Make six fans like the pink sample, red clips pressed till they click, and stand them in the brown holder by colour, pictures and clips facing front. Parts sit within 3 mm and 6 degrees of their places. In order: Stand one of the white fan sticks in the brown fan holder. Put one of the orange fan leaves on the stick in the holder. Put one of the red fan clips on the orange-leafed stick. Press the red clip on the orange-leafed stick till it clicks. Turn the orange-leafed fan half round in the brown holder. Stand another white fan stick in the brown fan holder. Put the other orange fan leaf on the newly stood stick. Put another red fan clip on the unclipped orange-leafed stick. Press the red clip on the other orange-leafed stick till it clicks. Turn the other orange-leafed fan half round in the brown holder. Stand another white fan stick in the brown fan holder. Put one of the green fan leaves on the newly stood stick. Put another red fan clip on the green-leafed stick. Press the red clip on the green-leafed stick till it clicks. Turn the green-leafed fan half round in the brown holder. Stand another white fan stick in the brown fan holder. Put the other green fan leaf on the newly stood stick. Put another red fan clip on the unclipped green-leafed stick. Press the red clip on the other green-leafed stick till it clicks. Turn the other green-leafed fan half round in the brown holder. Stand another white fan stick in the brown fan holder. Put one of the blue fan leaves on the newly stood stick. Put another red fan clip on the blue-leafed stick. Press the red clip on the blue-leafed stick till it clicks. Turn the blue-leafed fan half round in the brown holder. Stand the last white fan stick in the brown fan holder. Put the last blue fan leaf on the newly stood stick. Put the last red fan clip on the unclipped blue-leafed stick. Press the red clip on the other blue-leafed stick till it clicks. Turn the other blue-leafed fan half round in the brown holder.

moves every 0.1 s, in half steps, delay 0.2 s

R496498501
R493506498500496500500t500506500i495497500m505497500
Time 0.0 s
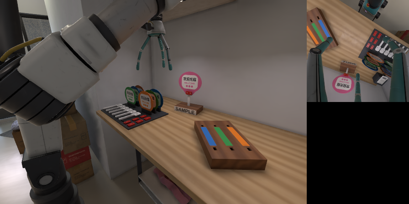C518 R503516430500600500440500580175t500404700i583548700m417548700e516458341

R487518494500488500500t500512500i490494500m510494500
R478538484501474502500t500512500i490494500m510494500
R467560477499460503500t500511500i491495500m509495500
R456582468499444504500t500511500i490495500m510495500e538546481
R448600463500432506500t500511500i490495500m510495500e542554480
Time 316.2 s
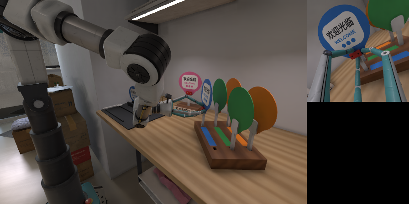C518 R555566407600508498492586450030t500478699i518510699m481511700e494504339

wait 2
R477496501
R454496501500502500500t500497500i503502500m498501499
R434492499506504506500t500496500i504503500m497502499
R430488492515508514500i503502500m497502500
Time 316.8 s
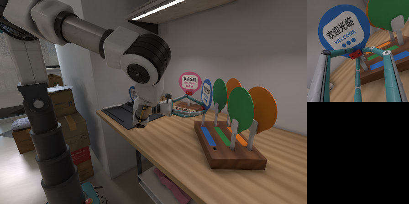C518 R555566407600508498492586450036t500476699i521512699m478512700e494505339

R448482477528516528500
R473480463541522541500
R498476450551528551500
R511474446556530555500
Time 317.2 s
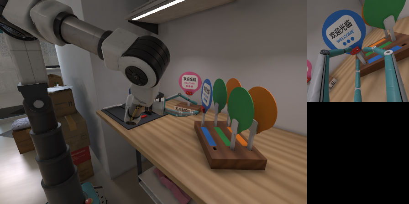C518 R545566406599515495485588456044t500472699i524514700m475514700e493505337

R517474444559532556500
R517474444559532558500
R516474442559532558500
R516474440561532558500
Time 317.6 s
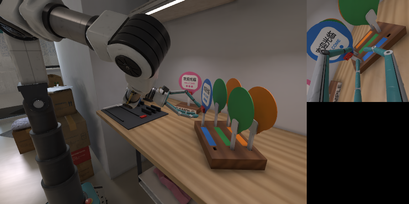C518 R545565397589544489454588486044t500472699i524514700m475515700e492497324

R516474440561532558500
R518476439559532558500
R522476438560530560500
R526478439560530560500
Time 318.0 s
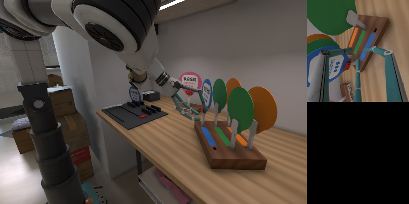C518 R547564388569572494430568523044t500472699i524514700m475515700e486483307

R528480440562532559500
R531482441561532558500
R534484451561532558500
R537484460561532558500
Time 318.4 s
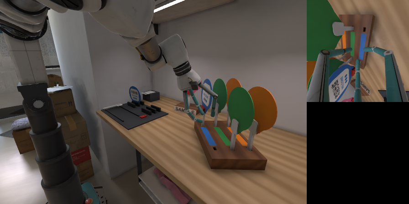C518 R549562379542590511420531552044t500472699i524514700m475515700e476473294

R536482482561532558500
R535478505561532558500
R531480536556528553500
R527484563549524547500
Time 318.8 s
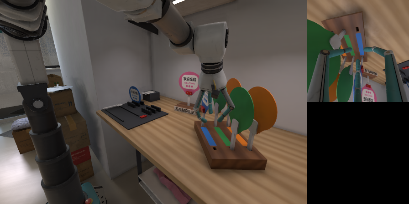C518 R554561374518592536428487569044t500472699i524514700m475515700e473469290

R517498589534516533500
R507514603e551526559
R499526612e547522560
R497530611
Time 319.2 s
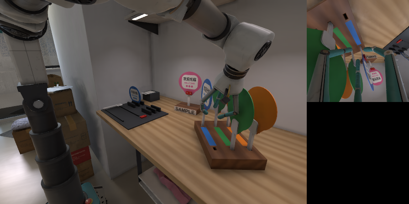C518 R558558382501581559447451569044t500472699i524514700m475515700e479472297

R497526598
R495522580
R495516561
R496512546
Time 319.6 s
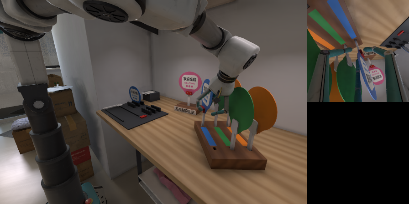C518 R559562400499579561449447568044t500472699i524514700m475515700e486476306

R497506528
R497502516
hold
hold
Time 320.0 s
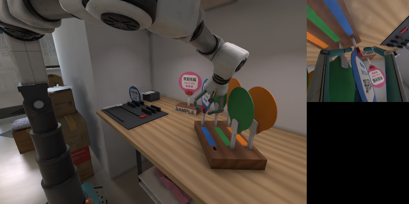C518 R559565408499579561449447568044t500472699i524514700m475515700e489477311

hold
hold
Rt500504500i496498500m505497500
hold
Rt500504500i496498500
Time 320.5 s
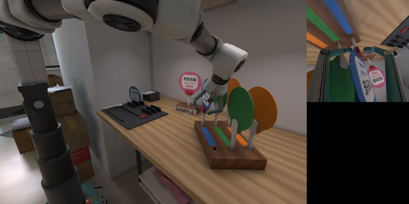C518 R559566409500579561449447568044t500472699i524514700m475514700e489478311

Rt500504500i496498500m505497500
Rt500504500i496498500
Rt500504500i496497500m505497500
Rt500504500i496497500m505497500
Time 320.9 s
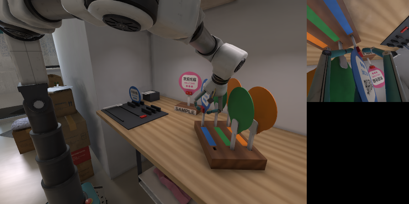C518 R559565409500579561449447568031t500478699i519511699m482511700e489478311

Rt500504500i496497500m505497500
Rt500504500i499500500m505497500
Rt500504500m506497499
Rt500504500i500501499m506497499
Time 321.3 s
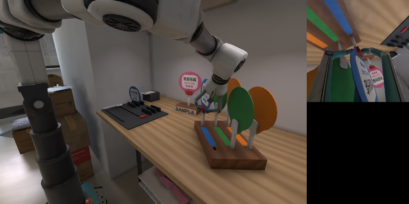C518 R559565409500579561449447568022t500483699i516509700m486507700e489478311

Rt500504500m506498499
Rt500504500m506498499
Rt500504500i499500500m505498500
Rt500504500i499500500m505498500
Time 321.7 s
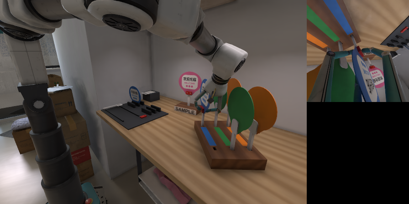C518 R559565409500579561449447568016t500488699i518510700m490504700e489478311

Rt500504500m505498500
Rt500505500m505498499
Rt500513494i479488492m519490490
Rt500528486i459476480m537480477
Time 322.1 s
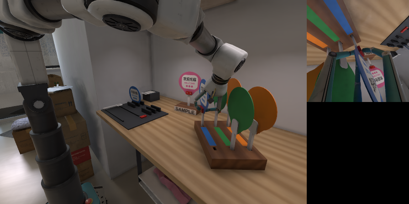C518 R559565409500579561449447568012t500492700i519512700m494502700e489478311

Rt500539477i447469467m550472463
Rt500537479i448470468
Rt500537479
Ri450469469
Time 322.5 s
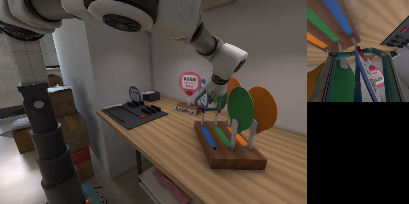C518 R559566409500579561449447568005t500496697i516510699m496501699e489478311

R496496499t500535480
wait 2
R496496499500502500500t500519491i473483488m527485485
R494496500500504500500t500500501i500500501m500500501
R494496500500506500500t500499500i501500500m499500500
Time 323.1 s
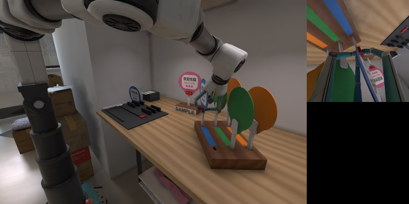C518 R559566409500579561449447568005t500497696i516511699m496501699e489478311

R494496500500508500500t500499500i501501500m499501500
R494498500t500499499i500500499m499501499
R494498500500506500500t500498499i501501499m499501499
R494498500500506500500t500488501i507503500m490506500
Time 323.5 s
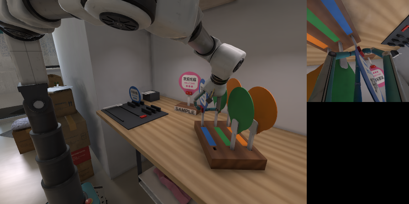C518 R558565409501579561452447570011t500494697i519512700m494503700e488477310

R496494499498504501500t500483502i509504500m488507500
R495480504489504499500t500487502i506502500m489507500
R496462506477502501500i501500500
R496440512463500502500t500500501i497498500m498502500
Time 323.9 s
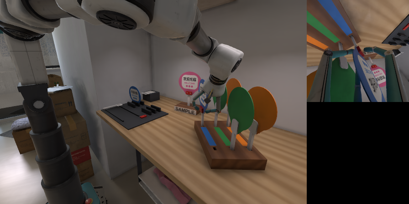C518 R558565408503579561454447571033t500480698i526516699m484509699e488477309

R498422513450500502500i498499501m502499501
R497412516440500503500t500504500i495497500m503498500
R499408515435502502500t500505500i491494500m504498500e547466592
R499408515435502502500t500505500i489493500m505498500
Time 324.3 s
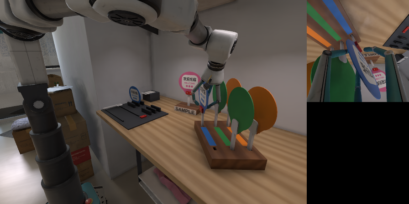C518 R558558409502590545454461580035t500478699i524515700m481511700e490475312

R498414513440500503500t500504500i496497500m504498500
R497428511452500501500t500503500i496498500
R496446508465500501500t500505499i494497498m506496498
R497466503477500501500t500501500i498499500m501499500
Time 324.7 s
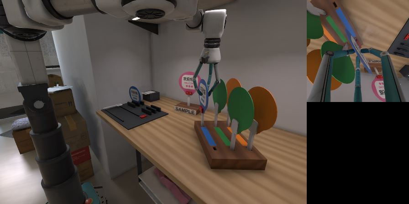C518 R558545409500599513455489589020t500484699i515508700m487508699e497470327

Rt500504499i495497498m505497498
Rt500509497i489494496m511494496
Rt500503501i497498501m502499501
Rt500501501i504502502m500500502
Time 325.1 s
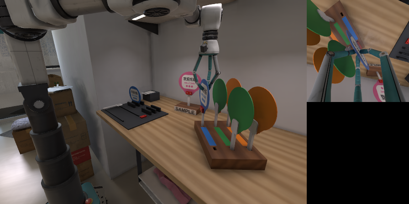C518 R558540409499600500455499589010t500488699i510506698m491505698e500467336

Rt500500502m494504503
Rt500504501
Rm497502500
Rt500505500
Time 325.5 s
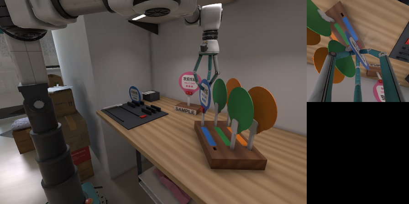C518 R558540409499600500455500589008t500492699i511506699m491505700e500467337

Rt500507497i490494497m511493496
Rt500502500i498499500m502499500
Ri501500500m503498500
Rt500499501m502499501
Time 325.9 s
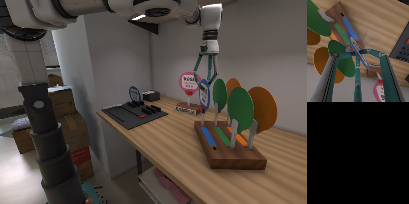C518 R558540409499600500455500589001t500498699i509505699m493504698e500467337

Ri501501500m504498500
Rm504498500
Rt500502499m502499499
Rt500510496i490495496m511494495
Rt500516493i482489492m519489490
R496486499t500520491i477487489m525485487
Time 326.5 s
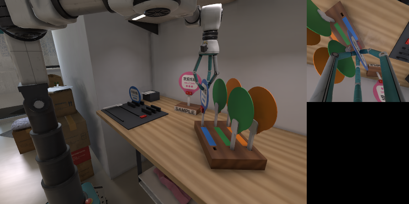C518 R558540409499600500455500589004t500496700i511506699m493504700e500467337

R496468499
R496446499i480487491m523485488
R496434499
R496438501500508500500
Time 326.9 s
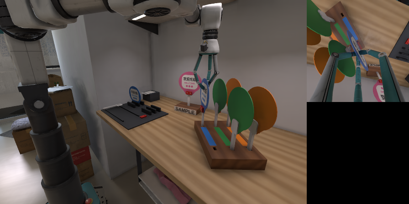C518 R558539409499600500455500589000t500499699i507505698m495505699e500467336

R494454502500520500500
R492474501500542500500
R485488499500568500500
R477494499500592500500e496494487
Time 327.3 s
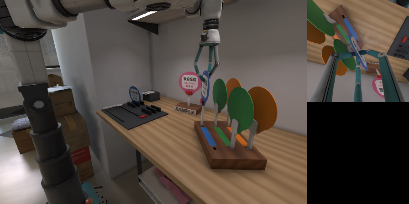C518 R558530409500600500458500591000t500499699i507505698m495505699e500464337

R466496501500610500500
R458496501500620500500
R454496501500626500500
R456496500500628500500
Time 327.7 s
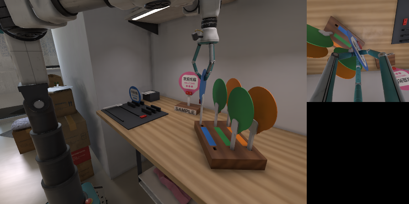C518 R556529409500600500499500600000t500499699i507505698m495505699e500463335

R460496501500630500500
R469498502501630502500e496498489
R482498502501630502500e498498494
R496496501501630502500e501492504
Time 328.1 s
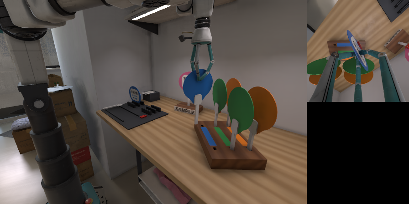C518 R549529409500600500563500578000t500499699i507505698m495505699e499464332

R510496499501630502500
R523496499500630500500
R534496499500630500500
R535498499500630500500
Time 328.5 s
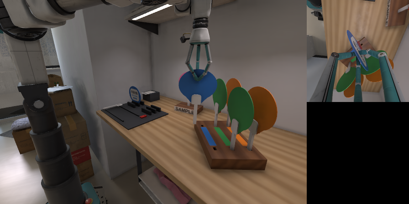C518 R548529409500600500598500519000t500499699i507505698m495505699e499463331

R536498501500626500500e508500525
R530498501500616500500e504494518
R521496499499602498500e506494517
R511496501499582498500
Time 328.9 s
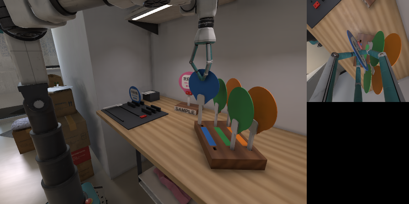C518 R554529409499600500587501451000t500499699i507505698m495505699e500463334

R504496501499560498500
R501496502499540498500
hold
hold
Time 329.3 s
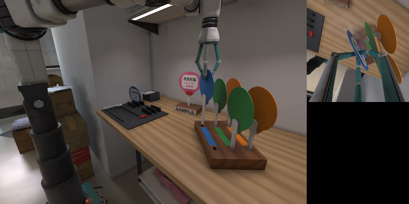C518 R557529409500600500553500415000t500499699i507505698m495505699e500462336

hold
hold
hold
hold
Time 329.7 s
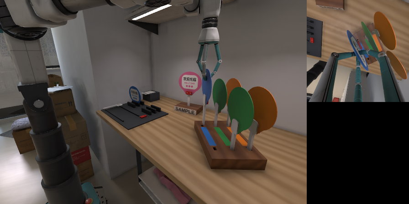C518 R557529409500600500545500411000t500499699i507505698m495505699e500462336

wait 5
R496502506499496503500
R497506509499494503500
R497514509499494503500
R496518508499496503500
R496522501
R496526501
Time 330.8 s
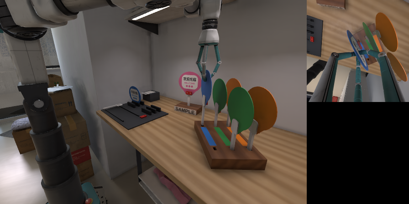C518 R557530410499600499547500412000t500499699i507505698m495505699e500463338

R496532501
R496534501
R496534499
R496526499
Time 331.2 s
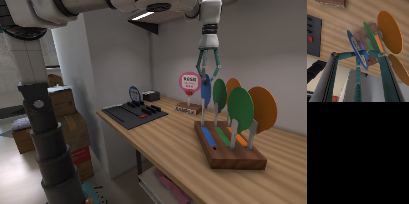C518 R557535410498600499548500412000t500499699i507505698m495505699e501464338

R496518499
hold
hold
hold
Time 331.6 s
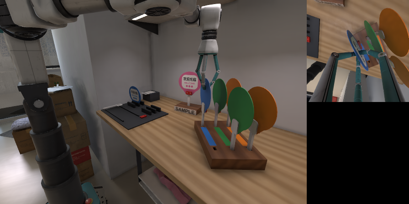C518 R557540410498600499548500412000t500499699i507505698m495505699e501466338

R496496501
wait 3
R498496501500502500500t500514494i485490493m517489492
R498496501500504500500t500505498i495497498m506496498
R500496500500506500500t500499500i501500500m499500500
R498498501500506500500t500499500i501501500m499501500
Rt500498500i501501500m499501500
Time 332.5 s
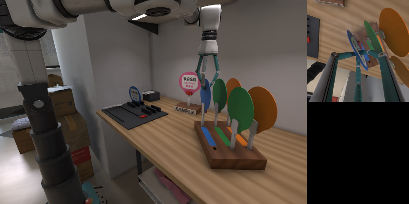C518 R557540410498600499547500412000t500499699i507505698m495505699e501467338

Rt500498500i501501500m499501500
Rt500492500i504503500m496502500
R497496499t500486500i508504500m494503499
Rt500490501i507503501m494502500
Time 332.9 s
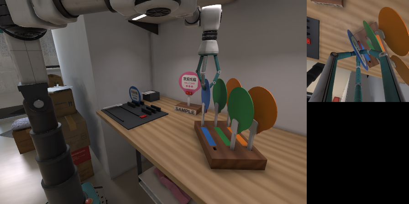C518 R558540410498600499545500411004t500496699i510506699m493506700e501467339

Rt500495500i503501501
Ri499499500
Ri497498500
hold
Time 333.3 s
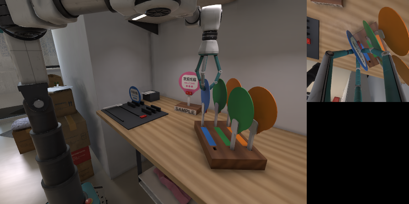C518 R558540410498600499545500411021t500484699i516509699m486508699e501467339

hold
R495480491t500496500i503502500m496502500
R493460479i503502500
R492440463m497501500
R491434448t500497500i503501500m497501500
R490446432i503502500e482484447
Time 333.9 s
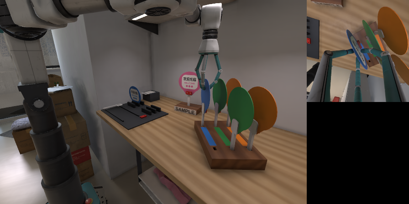C518 R558538409498600499545500411026t500481699i516510699m484510699e501466338

R485464423500496500500m498501500e476488434
R467482431500484500500i501501500
R447492454502468499500
R423498492503448501500
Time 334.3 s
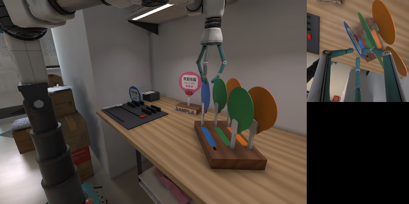C518 R557530400499600499545500411032t500478699i520511699m481511700e498463330

R407504525503430501500
R397508551503418501500
R391514566504412501500
R392516574505412503500
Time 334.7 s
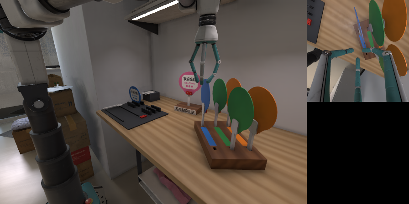C518 R547529396499600500564501424032t500478699i520512699m480511700e494464321

R393522578505412503500
R396526581505410503500
R397530585505410503500
R399534584505410503500e517504545
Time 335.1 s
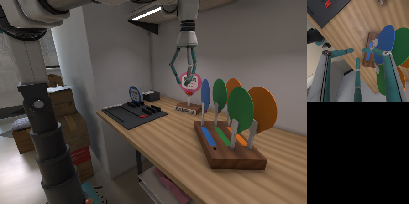C518 R531532406498600502592503462032t500478699i520512699m480511700e495465322

R403536587505410503500e520504553
R404538587505412503500e520502559
R403540587505412503500
R403540587505412503500
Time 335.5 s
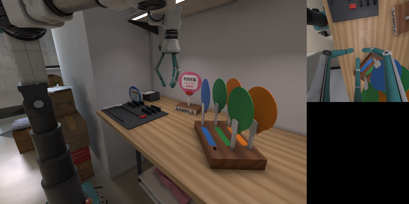C518 R515538420496600502599504510032t500478699i520512699m480511700e498466329

R403538587505410503500
R403538587505410503500
R403536587507410502500
R401536588507410502500e511514589
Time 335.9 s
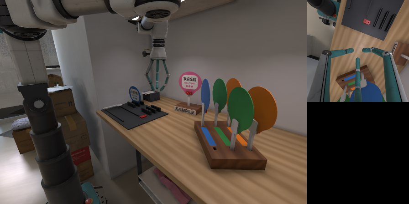C518 R501544433494600502583504555032t500478699i520512699m480511700e501468341

R401534588507410502500e507514597
R401534588505412503500
R401534588504412501500
R401536588504412501500
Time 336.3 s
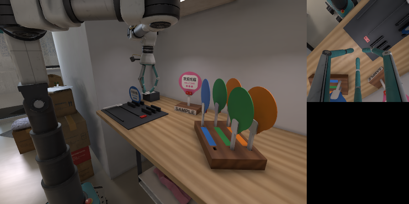C518 R485550447492600501547503588032t500478699i520512699m480511700e503470356

R401536588507410502500
R401538588507410502500
R401538588507410502500e474524612
R401538588507410502500e466522619
